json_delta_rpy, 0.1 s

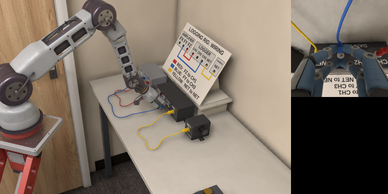R 704 -439 65, 41 -48 -78, 77 64 0, 7, tips 18 -10 146, 18 13 146, -18 5 145, -18 -4 145. Base. Camera -672 -779 1098, 78 24 -57, 30 -96 0

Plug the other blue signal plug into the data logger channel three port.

{"arm": {"position": {"x": 1.1, "y": -1.4, "z": 0.1}, "rotation": {"roll": -0.7, "pitch": -0.6, "yaw": 0.0}, "grip": 0.00}}
